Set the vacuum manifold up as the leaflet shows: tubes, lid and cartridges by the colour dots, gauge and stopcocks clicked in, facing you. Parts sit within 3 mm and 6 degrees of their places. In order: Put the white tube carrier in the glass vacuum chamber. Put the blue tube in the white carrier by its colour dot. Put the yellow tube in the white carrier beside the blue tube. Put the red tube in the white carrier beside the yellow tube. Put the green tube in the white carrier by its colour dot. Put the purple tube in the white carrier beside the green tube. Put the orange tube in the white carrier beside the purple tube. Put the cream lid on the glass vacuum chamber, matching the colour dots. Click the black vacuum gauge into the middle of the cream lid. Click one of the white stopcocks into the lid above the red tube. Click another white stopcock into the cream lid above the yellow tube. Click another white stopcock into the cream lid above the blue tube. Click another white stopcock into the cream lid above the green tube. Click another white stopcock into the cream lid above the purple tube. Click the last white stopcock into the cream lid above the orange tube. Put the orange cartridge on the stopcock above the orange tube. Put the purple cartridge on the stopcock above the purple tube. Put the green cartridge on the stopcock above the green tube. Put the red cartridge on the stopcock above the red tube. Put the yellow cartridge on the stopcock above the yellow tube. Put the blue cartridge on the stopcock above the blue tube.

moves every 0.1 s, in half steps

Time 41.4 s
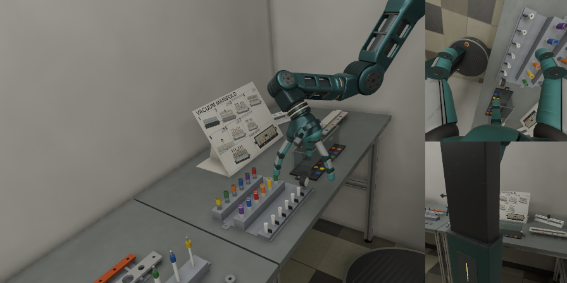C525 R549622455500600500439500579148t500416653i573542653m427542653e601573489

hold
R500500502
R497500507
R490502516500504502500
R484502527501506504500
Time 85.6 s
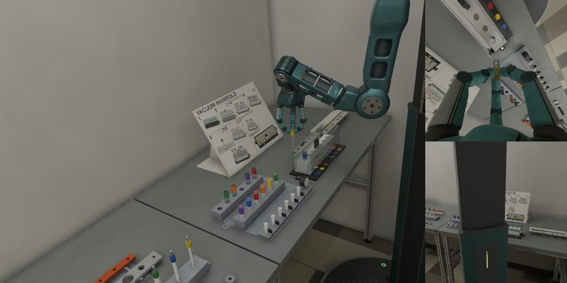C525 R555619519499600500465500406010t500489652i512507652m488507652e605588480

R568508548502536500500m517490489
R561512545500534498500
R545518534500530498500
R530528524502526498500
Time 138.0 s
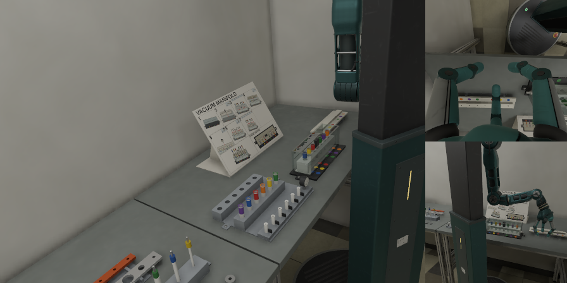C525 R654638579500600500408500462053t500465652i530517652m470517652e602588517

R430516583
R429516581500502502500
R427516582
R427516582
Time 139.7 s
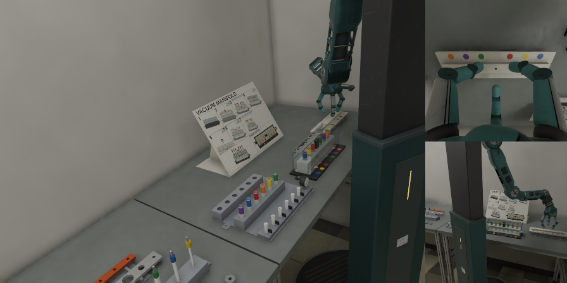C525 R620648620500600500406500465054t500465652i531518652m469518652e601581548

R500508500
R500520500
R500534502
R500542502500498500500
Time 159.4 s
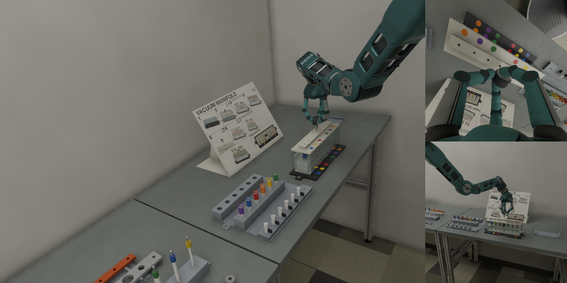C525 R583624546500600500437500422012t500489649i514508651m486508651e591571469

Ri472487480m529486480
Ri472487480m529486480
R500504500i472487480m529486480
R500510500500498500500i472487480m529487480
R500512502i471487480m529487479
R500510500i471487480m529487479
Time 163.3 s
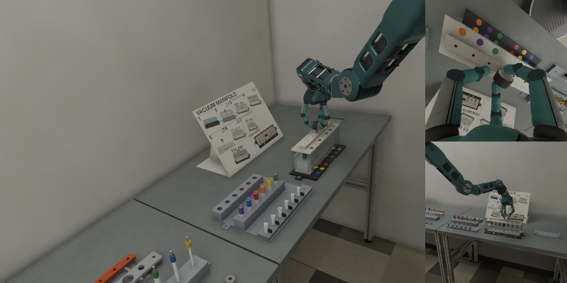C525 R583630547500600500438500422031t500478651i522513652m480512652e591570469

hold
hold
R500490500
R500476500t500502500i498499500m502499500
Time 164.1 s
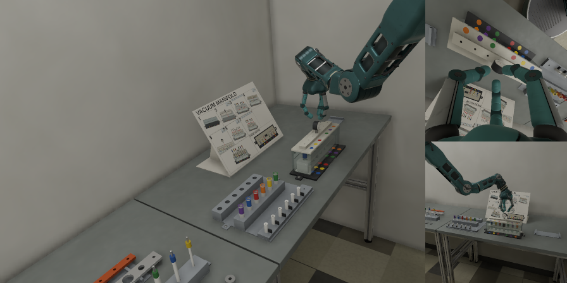C525 R582619544500600501435501424026t500478652i519511652m482510652e591571469

R468494434498526500500t500501500i499499500m501500500
R458512419498532500500t500505498i494497498m506497498
R457526413498534498500t500499501i502501501m497502502
R456534411498536498500t500499501i502501501
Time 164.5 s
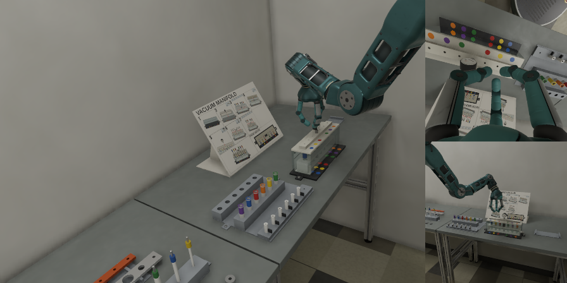C525 R573622527500600501419501442018t500482652i515509651m486508651e587576459

R457538413498536500500
R457540413498534500500
R457542413498530500500
R457544413498526500500
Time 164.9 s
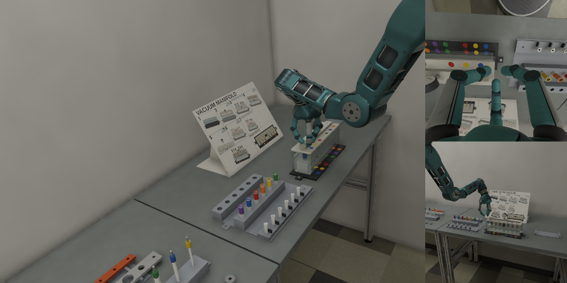C525 R565629511500600501408500460022t500481652i517510652m483510652e585580449

R457544413
R457546415
R457548415
R460552419
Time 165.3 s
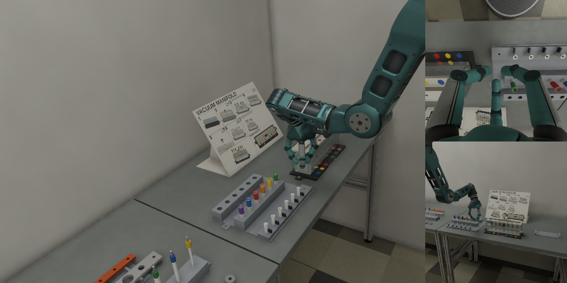C525 R554641491500600500406500466022t500481652i517510652m483510652e585583440

R468556432498508500500
R476558447498518500500
R483554470500522502500
R493544491500524502500
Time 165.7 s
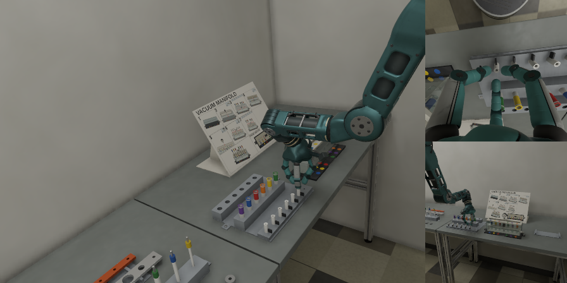C525 R549652481500600501402500478022t500481652i517510652m483510652e583583437

R500532500498530500500
R500522502498532500500
R500514500500528500500
R500510500500520500500
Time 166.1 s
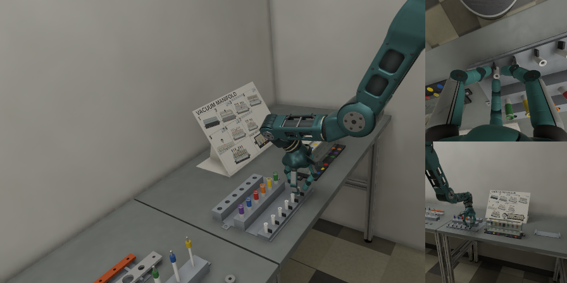C525 R549657481500600500400500499022t500481652i517510652m483510652e580582440

R500506500500510500500
hold
hold
hold
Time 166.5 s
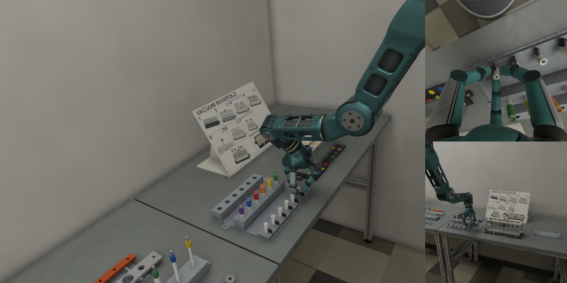C525 R549658481500600500400500502022t500481652i517510652m483510652e580581441

Rt500505500i496498500m504498500
hold
Rt500505500m504498500
Rt500505500i496498500m504497500
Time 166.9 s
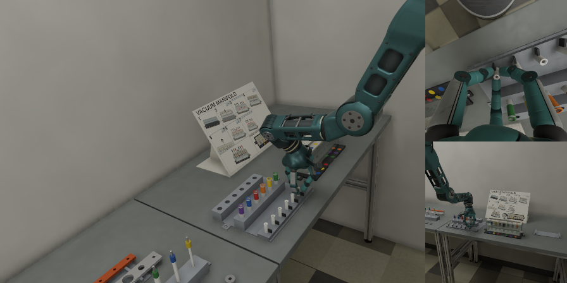C525 R549658481500600500400500502013t500486652i513508652m487508652e580581441

Rt500505500i496498500m504497500
Rt500505500i496498500m505497500
Rt500501499i499500499m502499499
Rt500505497i493496496m507496495
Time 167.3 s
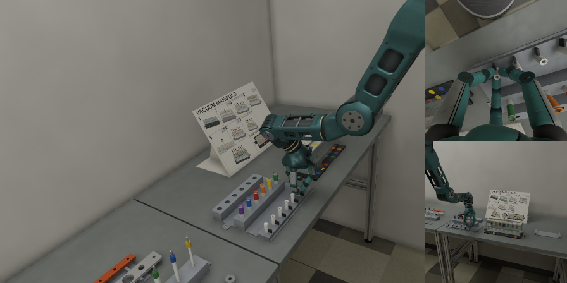C525 R549657481500600500400500502009t500488653i512507653m489506653e580581441

Rt500510494i487493492m513492491
Rt500513493i484491490m517490489
Rm516491490
R500498500500496500500
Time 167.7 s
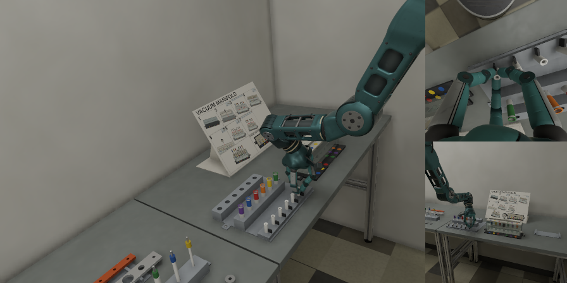C525 R549658481500600500400500502006t500490652i511506652m490506652e580581441

R500494500500488500500t500511494
R500490500500482500500
R500488500500476500500
R500486500500470502500
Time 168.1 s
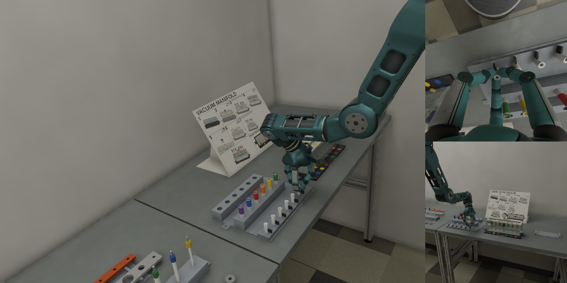C525 R549655481500600500401500487006t500490652i511506651m490506652e581582439

R500474500500466502500
R500456500500468500500
R506442513500474500500
R518440536500482500500
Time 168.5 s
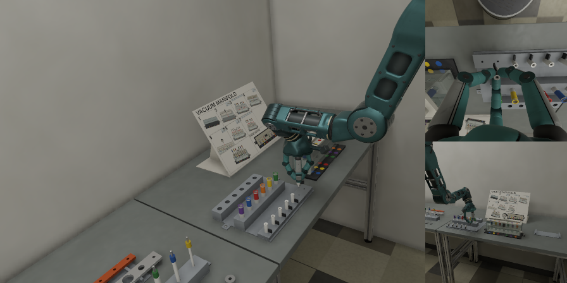C525 R550645483499600500406500466006t500490652i510506651m490506652e585584436

R527442559500490500500
R533444574
R536444580500502500500
R539444583502504500500
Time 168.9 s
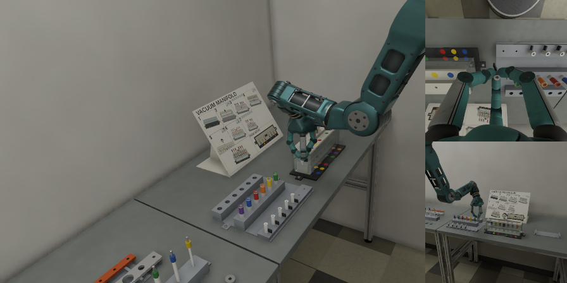C525 R556635496499600500407499464006t500490652i510506651m490506652e585583442

R539446583502506500500
R539446583500508498500
R538448581500510498500
R539450585502514500500
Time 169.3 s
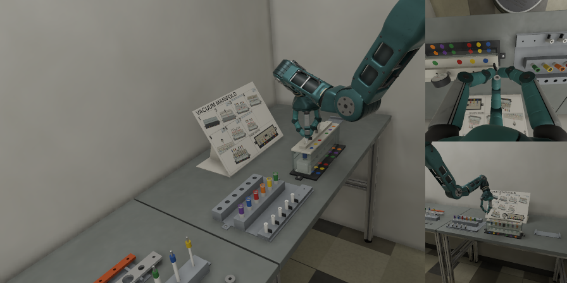C525 R566622516500600500405499470006t500490652i510506651m490506652e583578454

R541454587502518500500
R541460587500524500500
R536476578500526500500
R530500562500524500500
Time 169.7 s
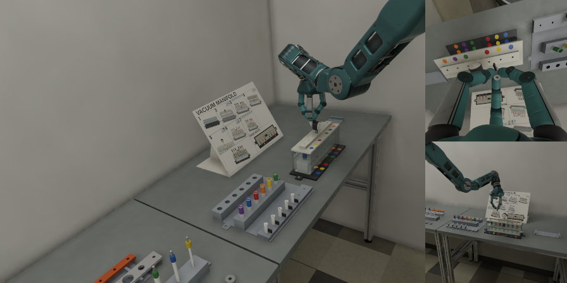C525 R575616533499600499401499487006t500490652i510506651m490506652e583568470

R518526540502522500500
R509548519502520500500
R501550504502514500500
R500536498
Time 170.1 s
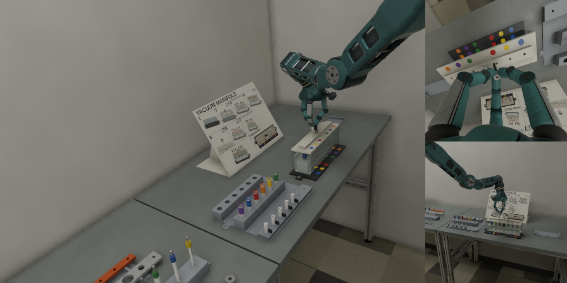C525 R576625537499600500400499499006t500490652i510506651m490506652e584563476

R500520498500502500500
R500510500
hold
hold
hold
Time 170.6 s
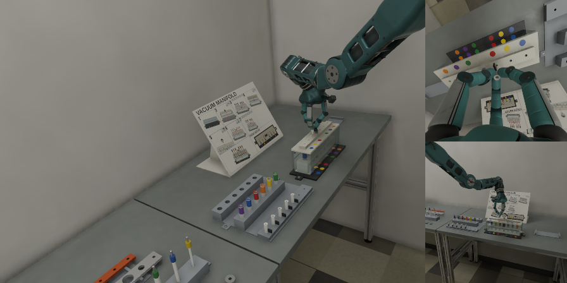C525 R576626537499600500400499499006t500490652i510506651m490506652e583562476

hold
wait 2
R500504500
R500508500502500498500
R500510500502502498500
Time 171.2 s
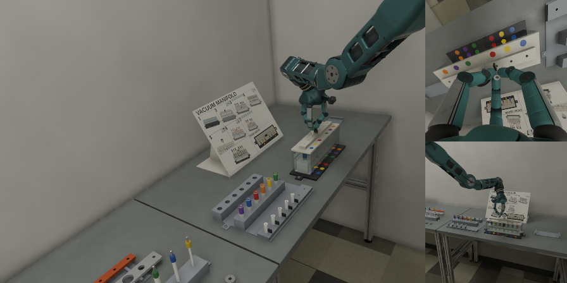C525 R577628537500600500400500500006t500490652i510506651m490506652e583562476

R500510498
R500510500
R500512500
R500512500
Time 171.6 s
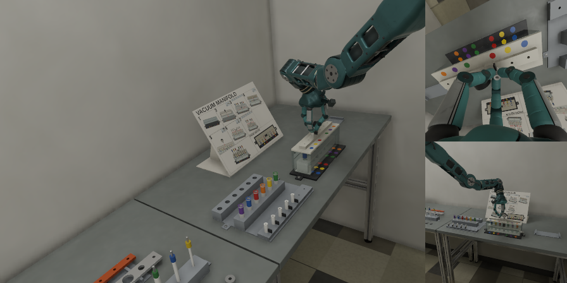C525 R577630537500600500400500500006t500490652i510506651m490506652e583562476

R500512500
R500512500
R500512500
R500512500
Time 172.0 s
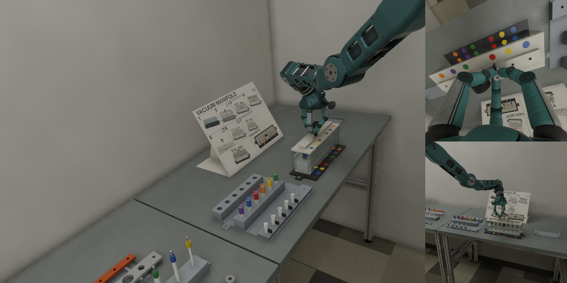C525 R577632537500600501400500500006t500490651i510506651m490506652e583561477

R500516500
R500518500
R500522498
R500524498
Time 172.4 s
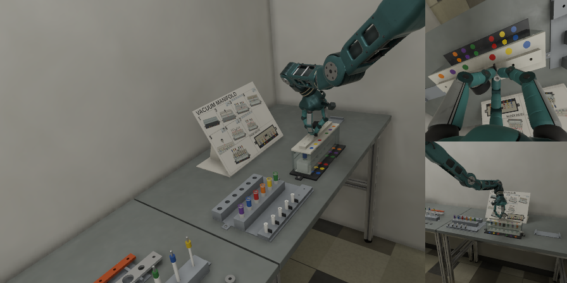C525 R577632537500600501400500500005t500490651i510506651m490506651e583560477

R500526498
R499502504500500500500
R498502500
R498506502
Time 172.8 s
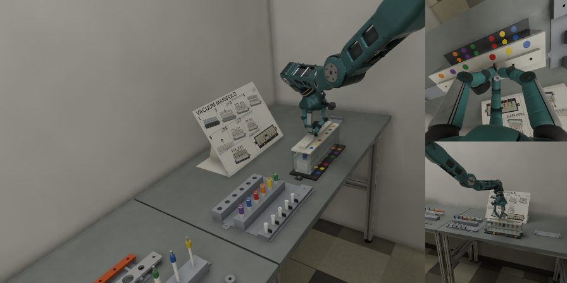C525 R577632537500600501400500501006t500490651i511506651m490506651e583561477

hold
hold
hold
R500502498t500510495i486492492m514492492
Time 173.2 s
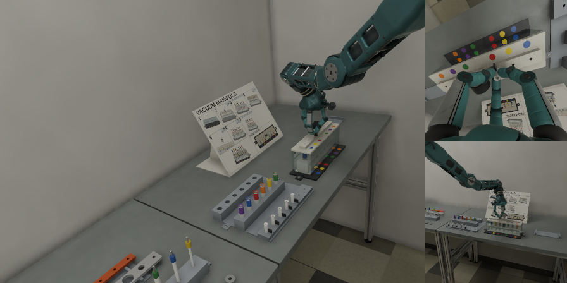C525 R577632537500600502400500500006t500490651i511506651m490506651e583561477

R500498498498500500500t500505498i494496497m506496497
Rt500499500i501500500m501500500
R500502500m499500500
Rt500498500i501501500
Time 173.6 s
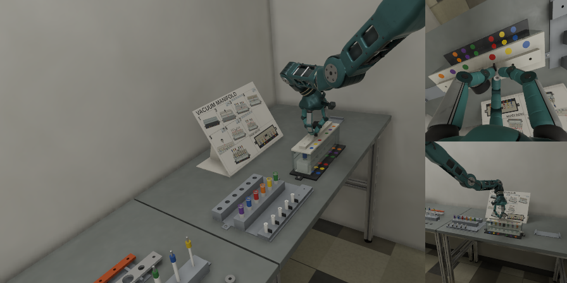C525 R576632537500600501400500500009t500489652i512507652m489506652e583561477

Ri502501499m498501499
Rt500496500i503502500m497502499
R500502500t500493500i505503501m495503500
Ri503502501
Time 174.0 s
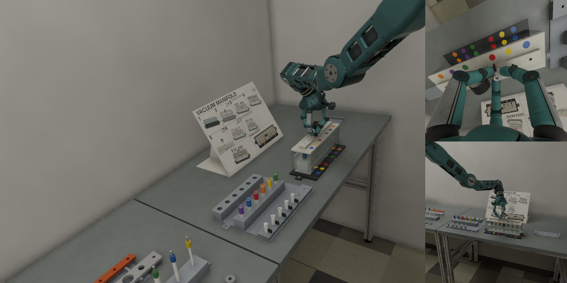C525 R576632537500600501400500500018t500483652i515509652m485509652e583561477

Ri502501501
Rt500499501
R500490500
R498476500
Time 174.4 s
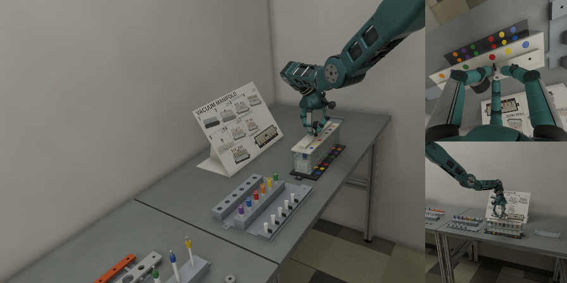C525 R576631537500600501400500500022t500481653i517510652m483510652e583562476

R498456500
R500440498500498500500
R497440490500490500500
R489454477500484500500t500499500
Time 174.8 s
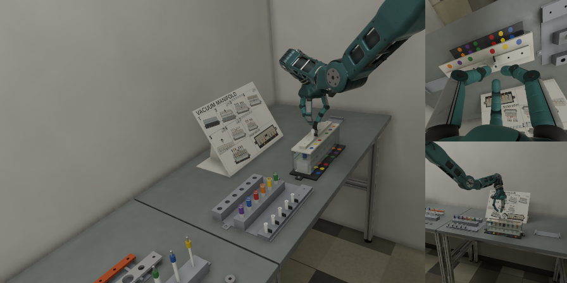C525 R576619536500600501400500496022t500481653i517510652m483510652e583564474

R477480453500476500500
R468504432500472498500
R457524417498470498500
R454534412498472500500
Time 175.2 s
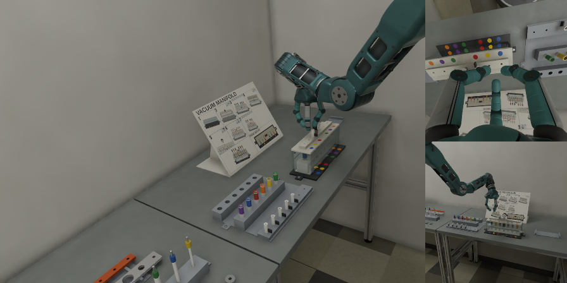C525 R568621521500600501403501476023t500480653i517510652m483510652e583573462

R454542412498478500500
R457546413500482500500
R457546413500486500500
R457548413498488500500
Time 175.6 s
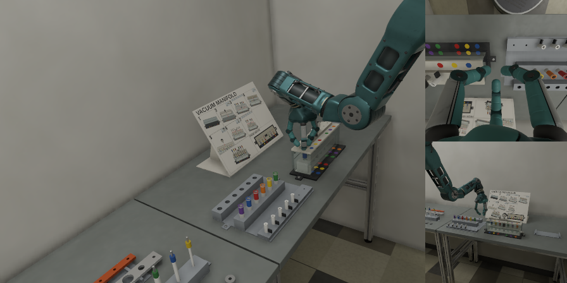C525 R559629505500600501406501465023t500480653i517510652m483510652e583580447

R457550413498488500500
R457550415498490502500
R457550415498494502500
R457550417
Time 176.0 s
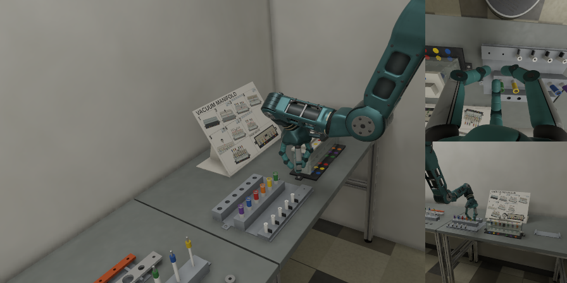C525 R550639487500600501409500458023t500480653i517510652m483510652e584584437

R460552423500502500500
R466554434500508500500
R480554459498516500500
R491548481498522502500
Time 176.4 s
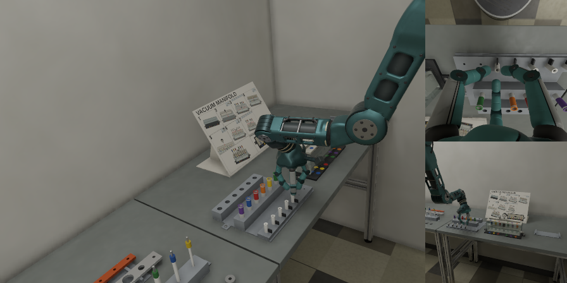C525 R542652473501600501406501466023t500480653i517510652m483510652e582584433

R497534496498530502500
R500522500498532500500
R500514502500528500500
R500510500500520500500
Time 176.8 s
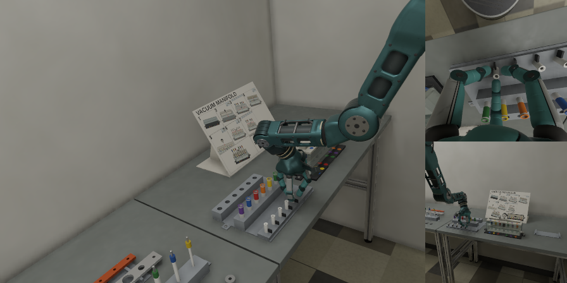C525 R542657473500600501401500486023t500480653i517510652m483510652e579582436

R500506500500512500500
R500504500
hold
hold
hold
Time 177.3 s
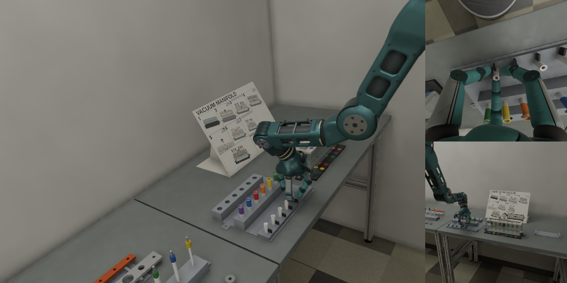C525 R542658473500600501401500489023t500480653i517510652m483510652e578582436

R498502500
R498502502498498500500t500503500i498499500m502499500
Rt500506500i496498500m504498500
hold
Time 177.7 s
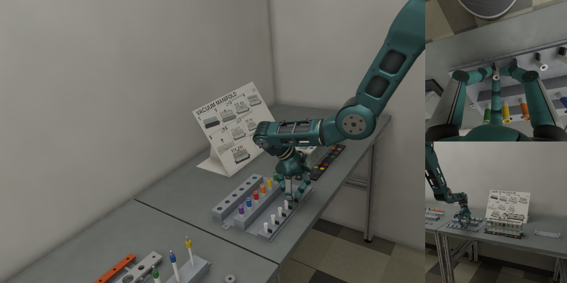C525 R542658473500600500401500489017t500484653i515508652m485509652e578582437

Rt500506500i496498500m504498500
Rt500506500i496498500m504498500
Rt500506500i496498500m504498500
Rt500501500i495497500m504498500
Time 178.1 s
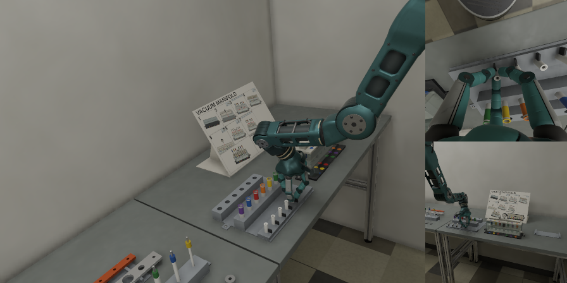C525 R542658473500600500401500489009t500489653i512507653m488507653e578582437

Rt500504498i496497498m504498498
Rt500509495i490494494m510494494
R500502500t500514492i485491489m515491490
Rt500514492i484491489m516491490
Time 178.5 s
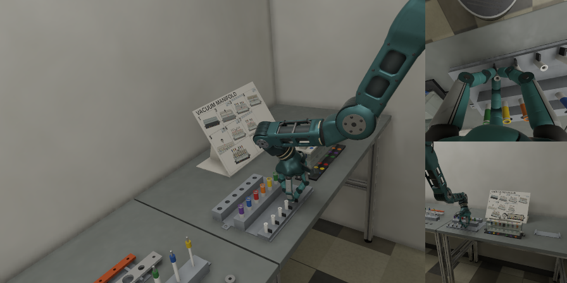C525 R542658473500600500401500489006t500490652i510506652m489506652e578582437

R500498500500496502500t500513493
R500494500500492502500
R500492500500486500500
R500490500500480500500
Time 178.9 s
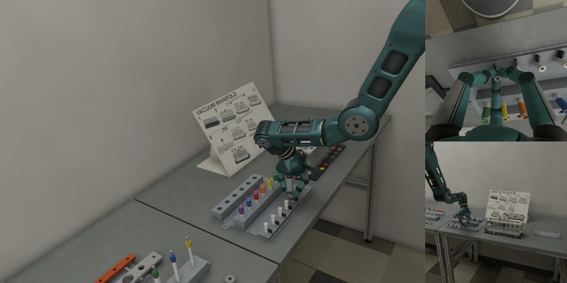C525 R542657473499600500402499481006t500491652i510506652m489506652e579582436

R500486500500472500500
R500480500500466500500
R500464500500468500500
R503446504502472500500
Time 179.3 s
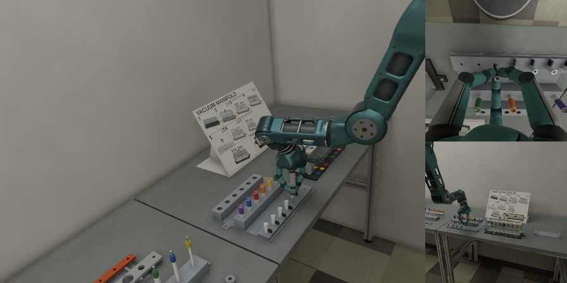C525 R542651473499600499409499459006t500491652i510506652m489506652e582584433

R512440525502478500500
R523444547500486500500
R533448570500496500500
R538452581500504500500
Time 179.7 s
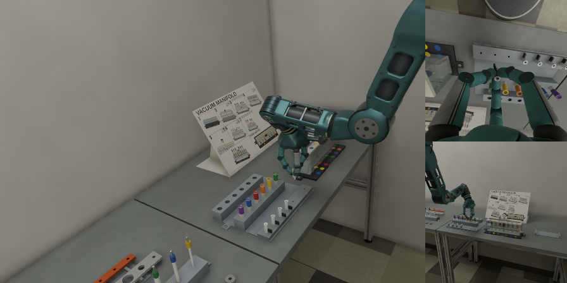C525 R548639484499600500412499452006t500491652i510506652m489506652e585584434

R541454587500510500500
R542456589500512500500
R540456589500514498500
R539458587502516498500
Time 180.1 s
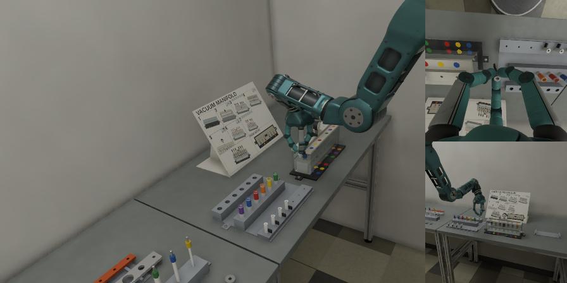C525 R557629503499600499408499461006t500491652i510506652m489506652e583581445

R542460589502520500500
R542464589500522500500
R542470589500526500500
R541480585502528498500
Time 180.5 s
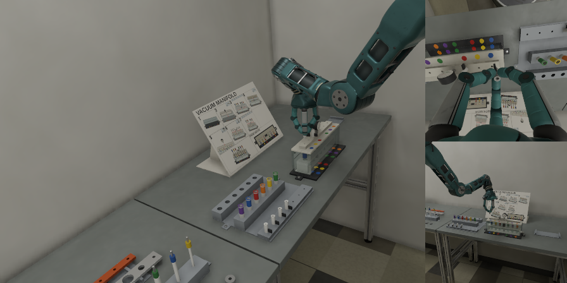C525 R566622522499600499403499477006t500491652i510506652m489506652e582574459

R532500568502524498500
R521520547502518500500
R512526525
R503520508
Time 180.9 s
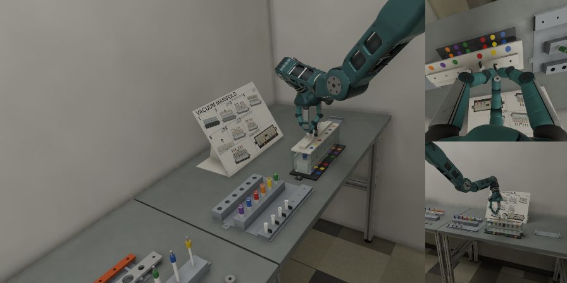C525 R570626530500600499401499488006t500491652i510506652m489506652e582568469

R498512498t500511494i484492490m516491489
R500508498
R500504500
hold
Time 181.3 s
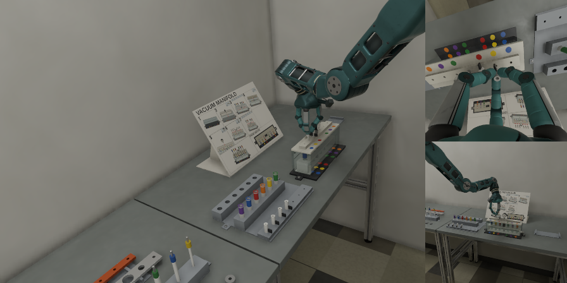C525 R570627530500600500401500488005t500491652i510506652m490506652e582568469

hold
hold
hold
R502502500498502500500
R504506499496506503500
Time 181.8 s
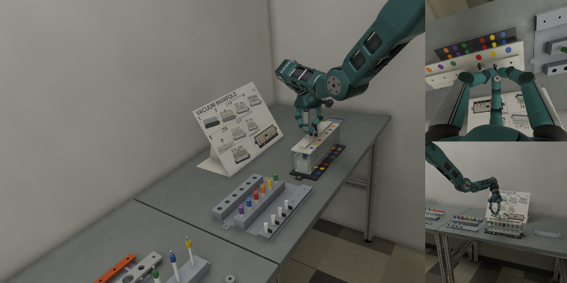C525 R570628530499600500401499488005t500491652i510506652m490506651e582568469

R504508501497506505500
R502510500
R500510500
R500510500
